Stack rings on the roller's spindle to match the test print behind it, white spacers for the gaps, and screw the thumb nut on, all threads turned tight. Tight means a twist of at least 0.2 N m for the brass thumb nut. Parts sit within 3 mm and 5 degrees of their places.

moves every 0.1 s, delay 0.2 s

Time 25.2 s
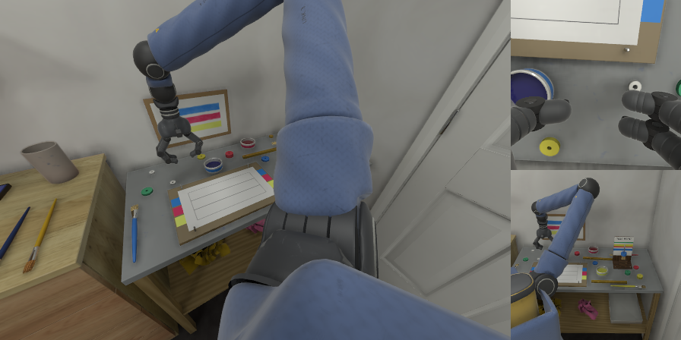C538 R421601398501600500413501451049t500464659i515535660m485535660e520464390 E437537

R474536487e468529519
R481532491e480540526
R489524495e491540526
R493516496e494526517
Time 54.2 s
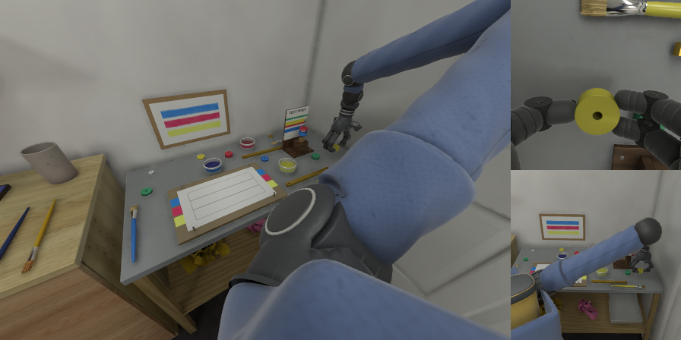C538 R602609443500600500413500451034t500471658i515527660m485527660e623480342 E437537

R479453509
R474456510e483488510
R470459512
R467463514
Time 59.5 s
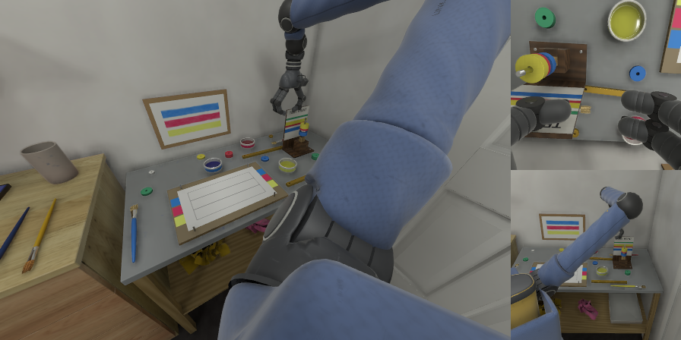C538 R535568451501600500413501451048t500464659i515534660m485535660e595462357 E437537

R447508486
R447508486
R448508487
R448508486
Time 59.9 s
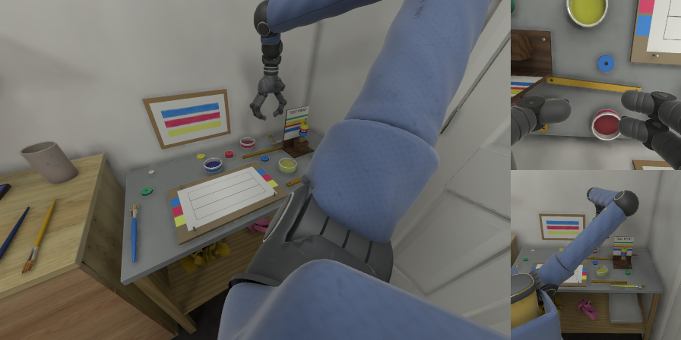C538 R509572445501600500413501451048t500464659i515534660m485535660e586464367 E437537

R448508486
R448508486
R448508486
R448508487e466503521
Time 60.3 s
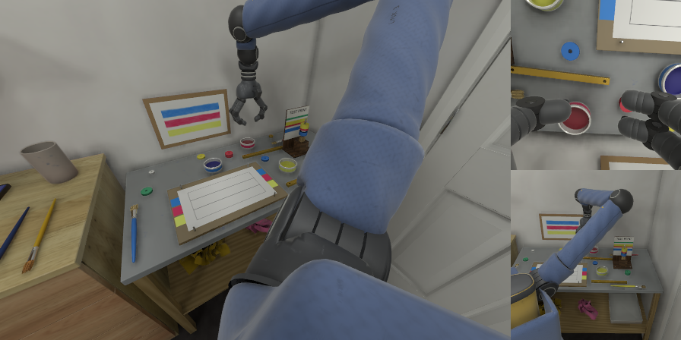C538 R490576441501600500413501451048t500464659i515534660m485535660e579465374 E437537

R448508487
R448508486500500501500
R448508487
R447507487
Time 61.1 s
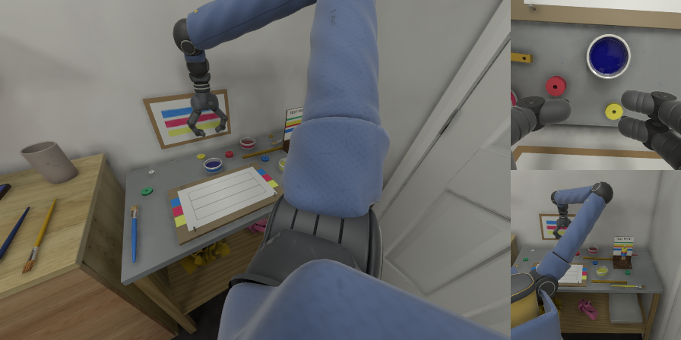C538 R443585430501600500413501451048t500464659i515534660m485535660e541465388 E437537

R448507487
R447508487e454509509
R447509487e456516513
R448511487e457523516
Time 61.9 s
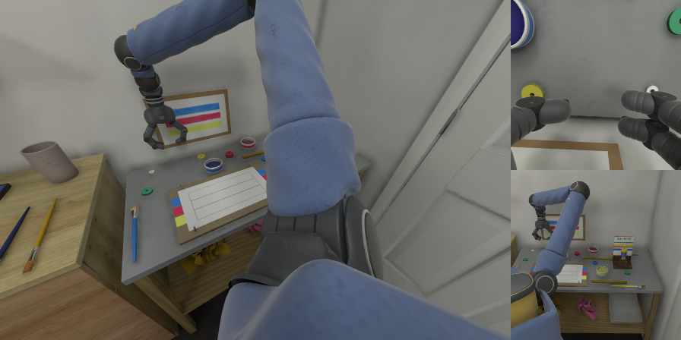C538 R402595420501600500413501451048t500464659i515534660m485535660e507471394 E437537

R461531485500500501500e461531511
R465535486e465535513
R474536489e471529509
R482530490
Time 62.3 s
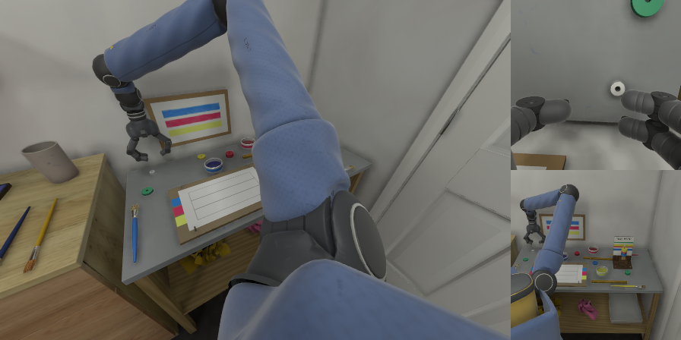C538 R382609414501600500413501451048t500464659i515534660m485535660e485482397 E437537

R489522492
R494514494
R498507497
hold
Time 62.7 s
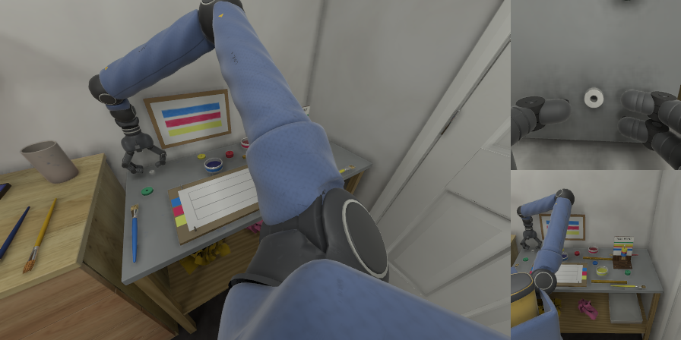C538 R377620411500600500413500451048t500464659i515534660m485535660e478488398 E437537

hold
hold
hold
hold
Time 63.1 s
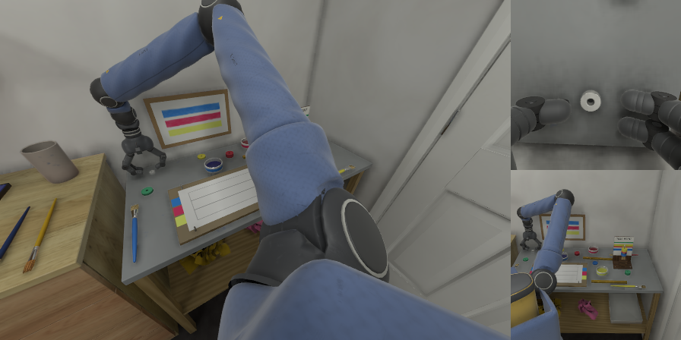C538 R377621410500600500413500451048t500464659i515534660m485535660e478488398 E437537

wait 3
R502499499t500508500i500495500m500495500
R503500499t500510500
R504501500i500495500m500495500
R504501500i500495500m500495500
R504502500i500495500m500495500
R503503500t500498500i500499500m500499500
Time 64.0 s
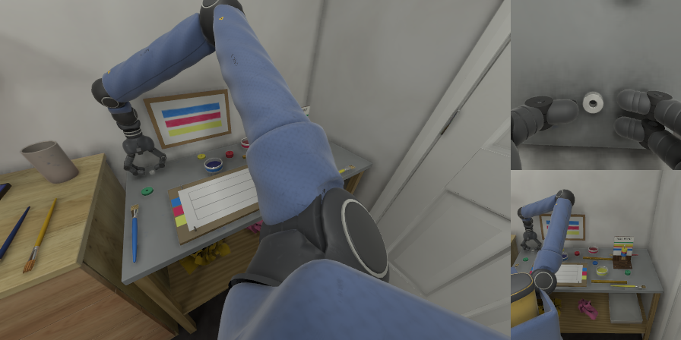C538 R378622411500600500413500451034t500473659i515529660m485530660e479489399 E437537

R502504500t500501498i500498499m500498499
R501504499t500498500i500499500m500499500
R500502499t500501499i500498499m500498499
R500500499t500499500i500500501m500499500
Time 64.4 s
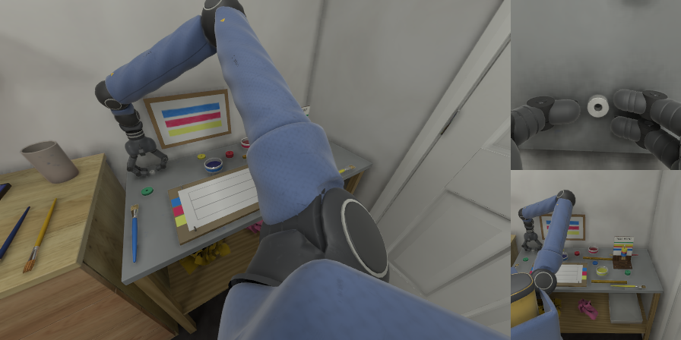C538 R379624411500600500413500451032t500473659i515527660m485527660e479489399 E437537

Rt500502500i500498500m500498500
Rt500501500i500500501m500500501
Rt500503500i500498500m500498500
Rt500504500i500495500m500495500
R500498498t500504501m500495500
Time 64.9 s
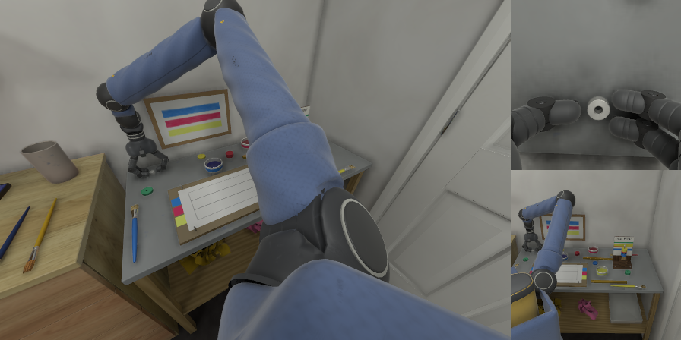C538 R379625411500600500413500451028t500474658i515525660m485525660e479490399 E437537

Ri500495500m500495500
Rt500503500i500495500m500495500
Rt500503500i500495500m500495500
Rt500504500i500495500m500495500
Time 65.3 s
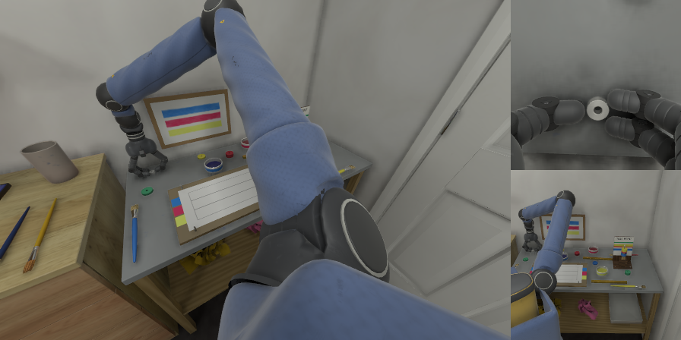C538 R379625411500600500413500451020t500478659i515520660m485520660e479490399 E437537

Rt500504500i500495500m500495500
Rt500499500i500499500m500501500
Rt500501499i500499499m500499499
Rt500503497i500498498m500498498
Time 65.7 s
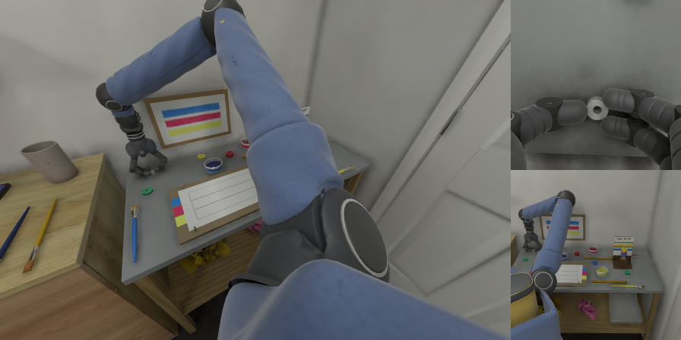C538 R378624411500600500413500451012t500480659i515515661m485516661e479490399 E437537

Rm500497498
Rm500498499
Rt500503499i500497499m500497499
Rm500496499
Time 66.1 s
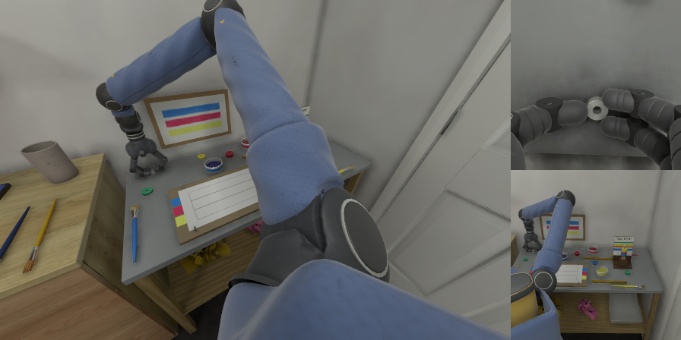C538 R379625411500600500413500451012t500481658i515515660m485516660e479490399 E437537

hold
hold
R501488499i500496498
R502477500
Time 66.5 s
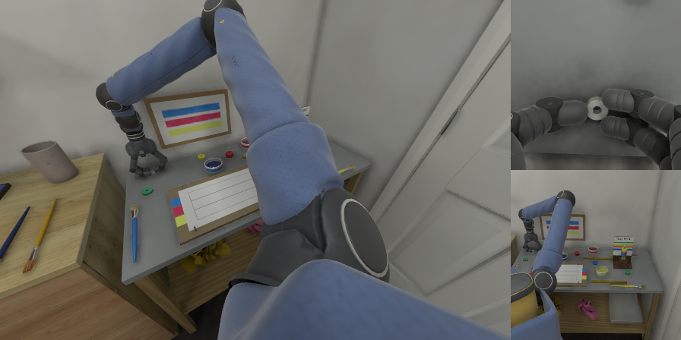C538 R378624411500600500413500451012t500481658i515515660m485515660e479490399 E437537

R507463501
R515455502m500496498
R524453504t500504499
R532456507i500496498
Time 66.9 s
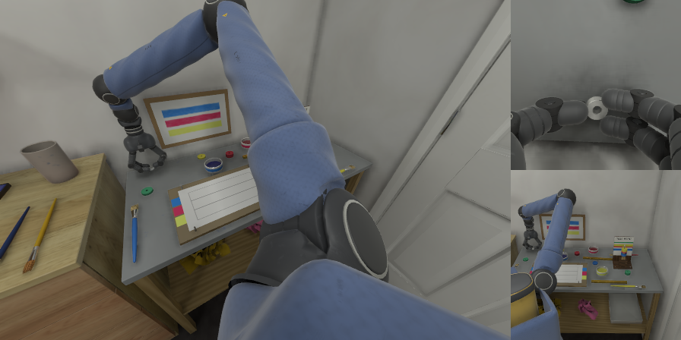C538 R380616411500600500413500451012t500481658i515515660m485515660e482486398 E437537

R538461509e538488502
R542465510e541492503
R546470511
R548472512
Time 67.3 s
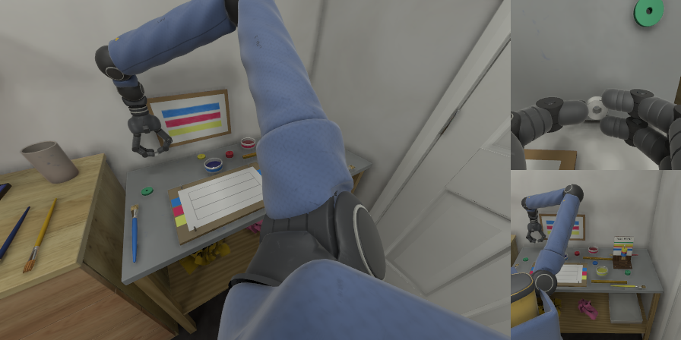C538 R394597415499600500413499451012t500481658i515515660m485515660e503477398 E437537

R549475511
R550477511
R551478512
R551478512
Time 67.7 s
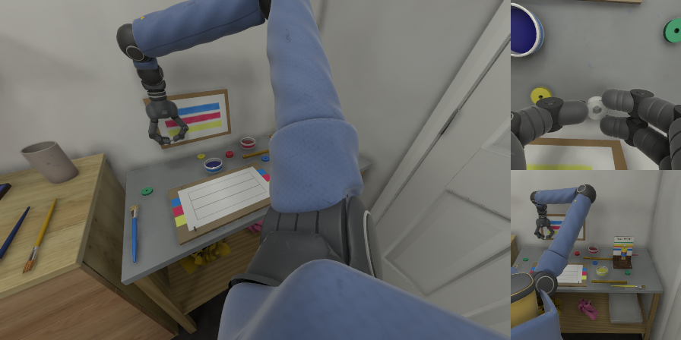C538 R411587419499600500413499451012t500481658i515515660m485515660e518475398 E437537

R552480512
R552481512
R552483512e542512499
R552484513e542513499
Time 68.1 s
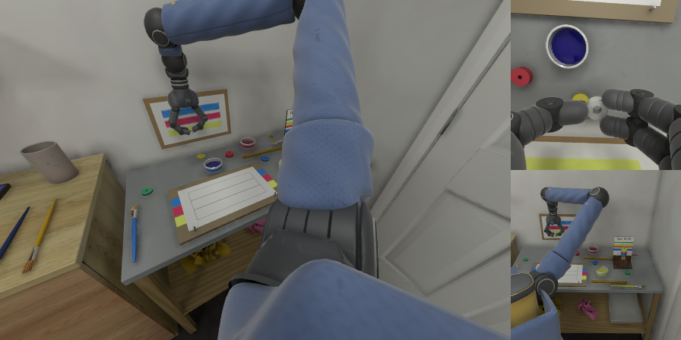C538 R432578425499600500413499451012t500481658i515515660m485515660e539476397 E437537

R551487513e539507494
R550489512e535498487
R550491511e533491481
R551492512e529478472
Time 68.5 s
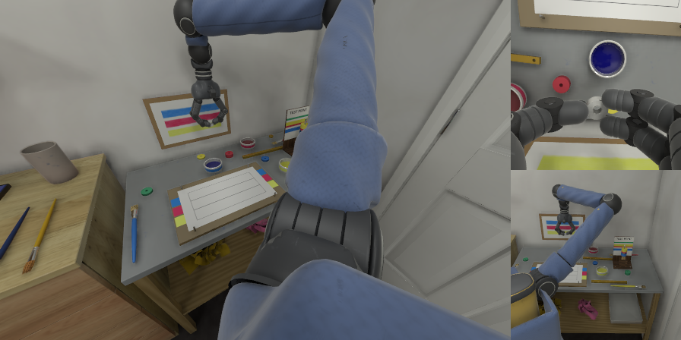C538 R454573430499600500413499451012t500481658i515515660m485515660e558481395 E437537

R553494512e525467464
R554495513e520462458
R554496513t500503499i500495497m500495497e517466460
R555498514e520482471
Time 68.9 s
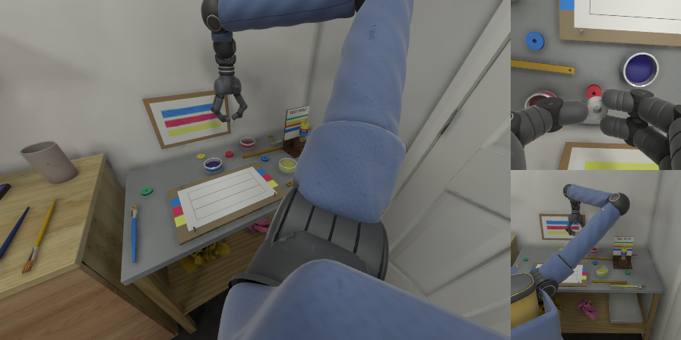C538 R475570436499600499413499451012t500481658i515515660m485515660e572472384 E437537

R554500514e525497482
R554502514e526504486
R554501513e524504486
R553501512e521503487
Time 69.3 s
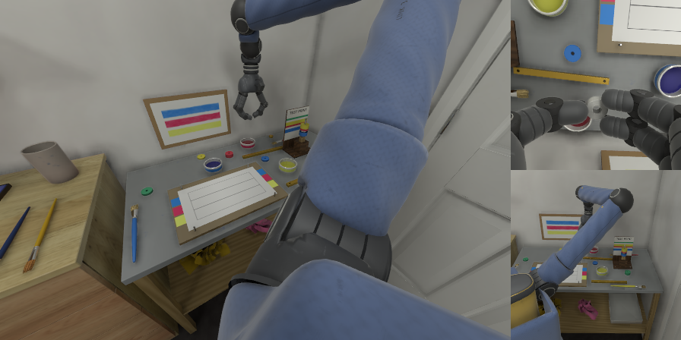C538 R498570442500600499413499451012t500481658i515515660m485515660e582464370 E437537

R553501512e518502488
R553501513e516502489
R553501514e514502489
R553501513e512502490
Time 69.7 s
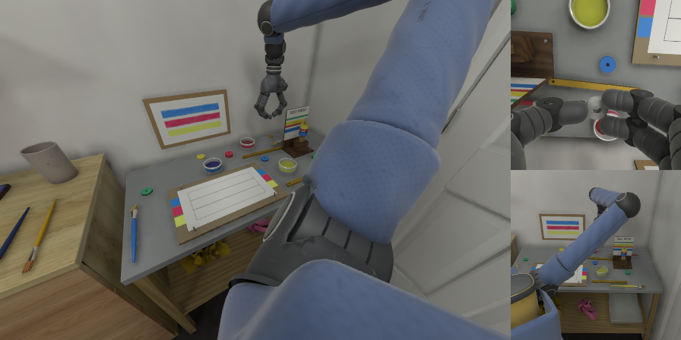C538 R523571449499600499413499451012t500481658i515515660m485515660e594465362 E437537

R553501513e511502492
R552501513501500499500e509502493
R547501512e507502495
R541500509e504502498
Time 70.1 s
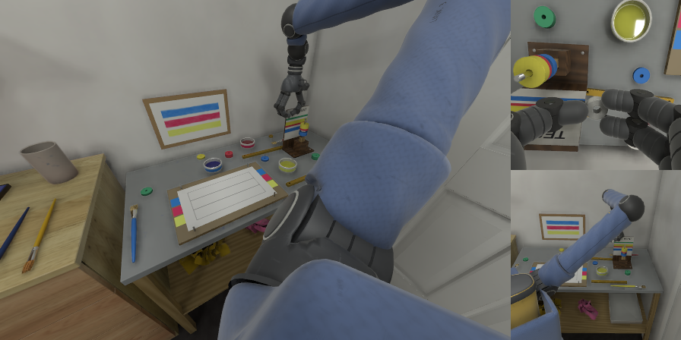C538 R543572454499600499413499451012t500481658i515515660m485515660e598465358 E437537

R530500507e502502501
R520500505
R511499502
hold
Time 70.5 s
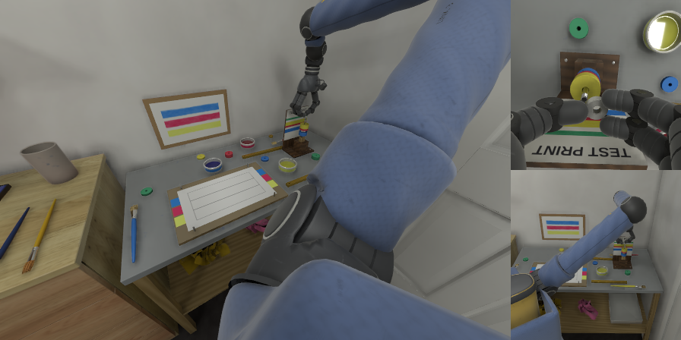C538 R561573459500600500413500451012t500481658i515515660m485515660e601465355 E437537

hold
R499499499
hold
hold
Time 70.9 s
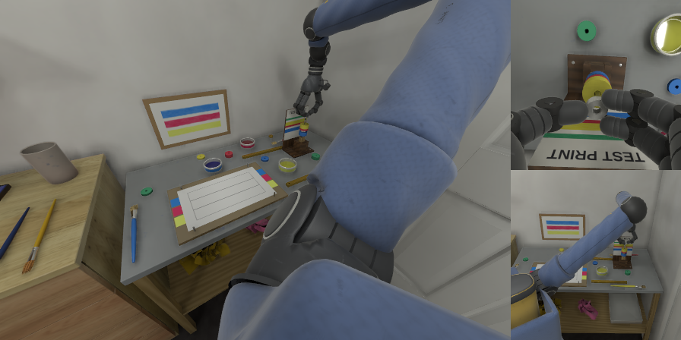C538 R563573459500600500413500451012t500481658i515515660m485515660e601465354 E437537

R499498499
R498498499
hold
hold
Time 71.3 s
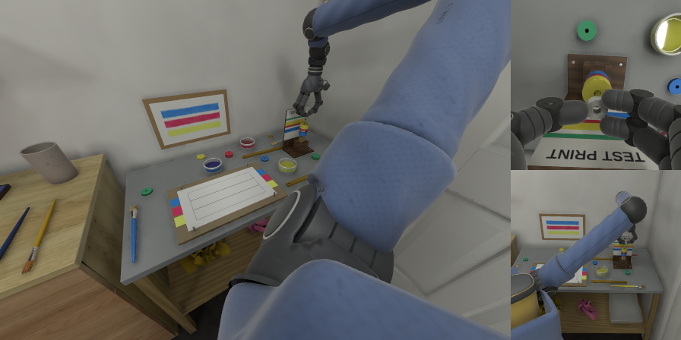C538 R563573459500600500413500451012t500481658i515515660m485515660e601465354 E437537

R500499499
hold
R500500499
R500503499
R500506499
R500507499
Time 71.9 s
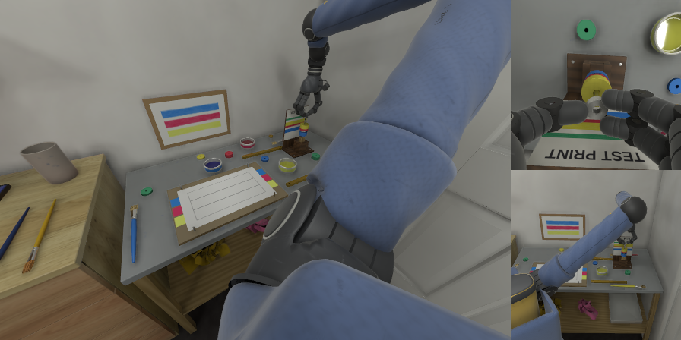C538 R563574459500600500413500451012t500481658i515515660m485515660e601465355 E437537

R500507499
R500507498
R500508498
R500510499
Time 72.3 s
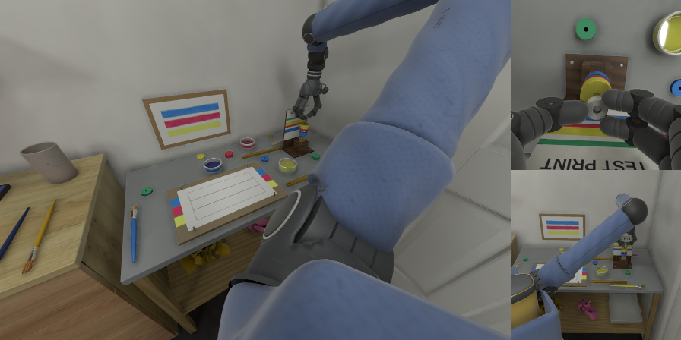C538 R563578459500600500413500451012t500481658i515515660m485515660e602467356 E437537

R500511499
R500509499
R500506499
hold
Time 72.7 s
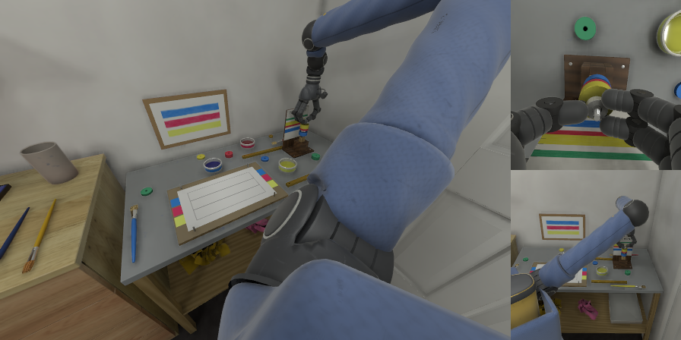C538 R563582459500600500413500451012t500481658i515515660m485515660e603469357 E437537

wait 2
R500499499t500503499i500497499m500497498
Rt500501500i500499500m500499500
R500498499t500499500i500501500m500501500
R500496498t500497500i500503500m500502500
R500489496t500496500i500504500m500504500
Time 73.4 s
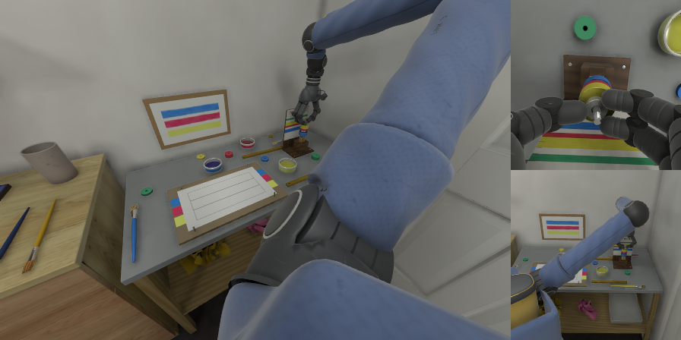C538 R563583459500600500413500451012t500480659i515515660m485515660e603470357 E437537

R500480493500501500500t500494500i500507500m500507500
R495474489500502500500t500488500i500514500m500514500
R487473484500502500500t500487501i500516500m500516500
R473477479500502500500
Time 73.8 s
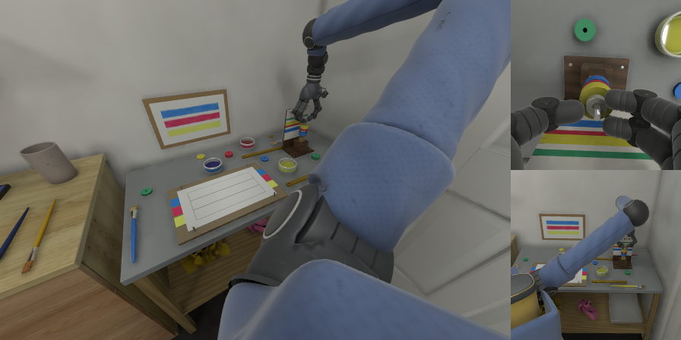C538 R562578458500600500412500452023t500475659i515520660m485520660e603467354 E437537

R463483477500503500500i500507501
R456490476499504500500t500499500
R452496475499504501500t500500499
R449501475499504501500
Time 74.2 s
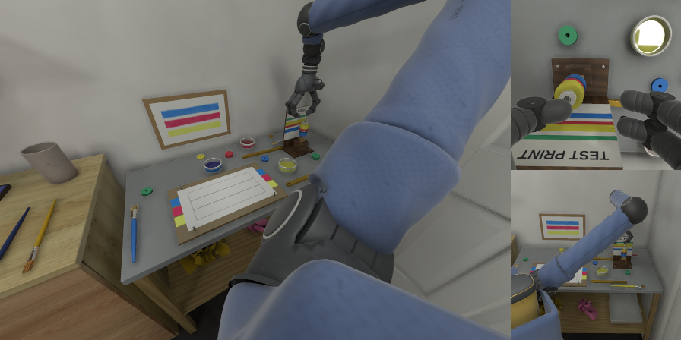C538 R553570451501600501411501455048t500464660i515534660m485534660e602464351 E437537

R450503476499505501500
R450504476499505501500
R449505476500505501500e489506519
R449505477500505500500
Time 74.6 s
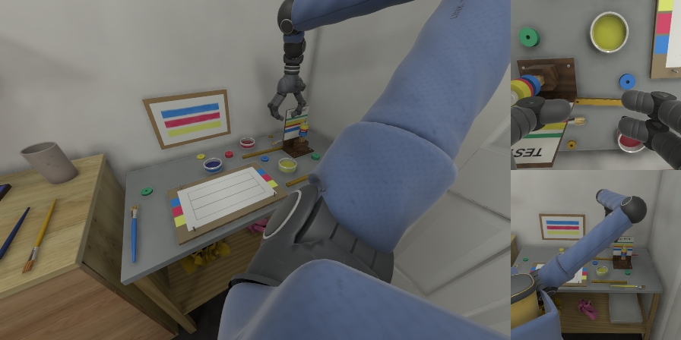C538 R532570441501600500408501461048t500464659i515535661m485535660e601465354 E437537

R449505476499505501500
R450505477499506501500e483506522
R451504477500506501500e474492513
R450505476500506501500e470489512
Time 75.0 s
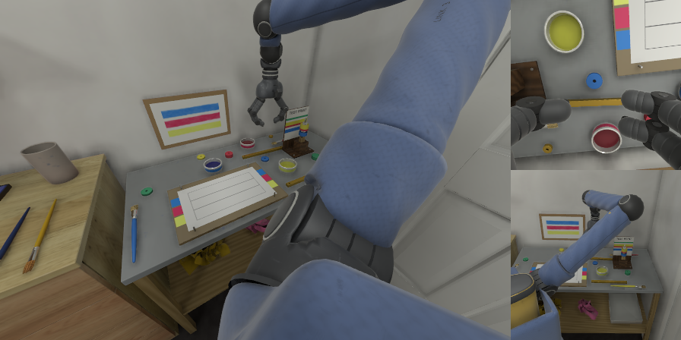C538 R511573431501600500405501467048t500464659i515535661m485535660e595466362 E437537

R449504476499506501500
R450505477499506501500
R451505477499506501500
R450505476500506502500
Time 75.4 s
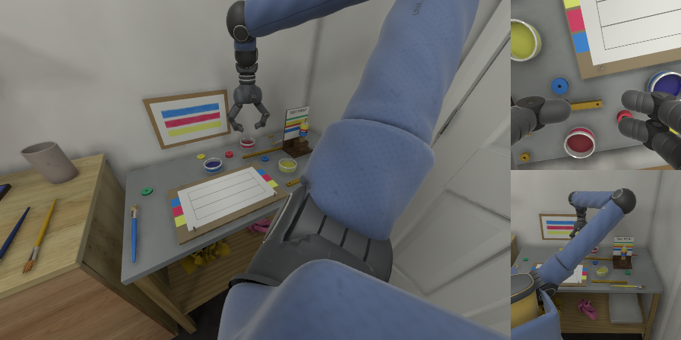C538 R487575421501600500403501477048t500464659i515535661m485535660e580462370 E437537

R449504476500506502500
R450504477500505501500e466507524
R450504477499505501500
R450505477499506501500
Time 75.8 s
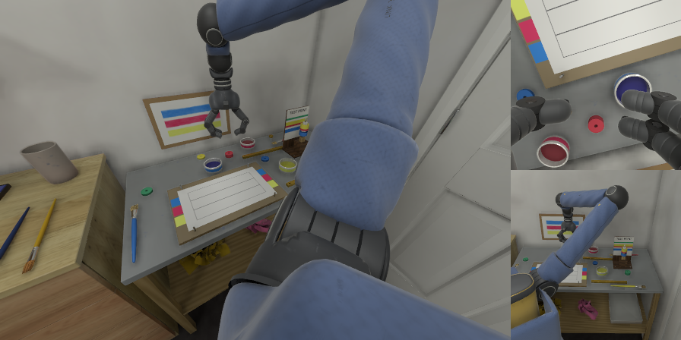C538 R469578413501600501401501485048t500464659i515535661m485535660e570462376 E437537

R450505477500506501500
R450504477500505501500
R450504477500505501500
R450506477499505502500
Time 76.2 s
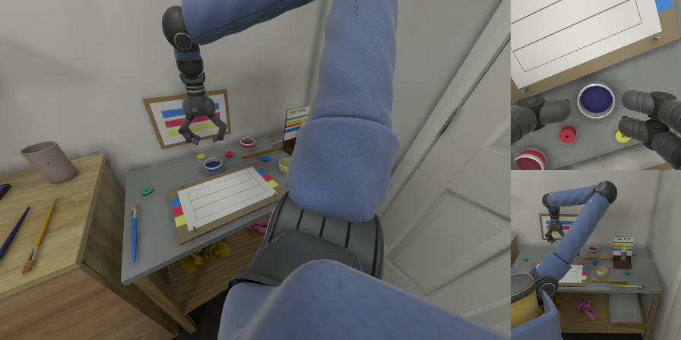C538 R448580403501600500400501493048t500464659i515535661m485535660e551461382 E437537

R450509478499505502500
R451513479500505501500
R452516479500504501500
R454521480500504501500
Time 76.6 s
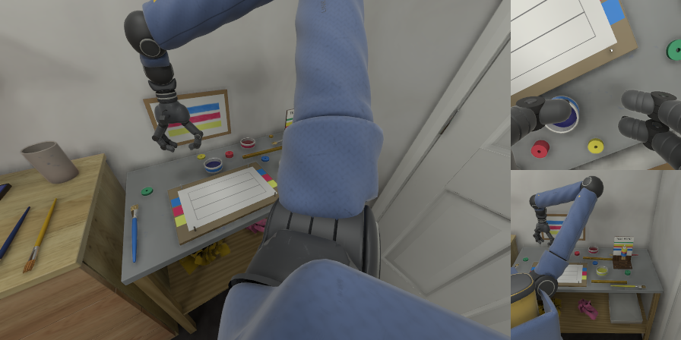C538 R427584394501600500400501501048t500464659i515535661m485535660e531459384 E437537

R456526481500504502500
R458531483500503502500
R461535485500503501500
R465539487
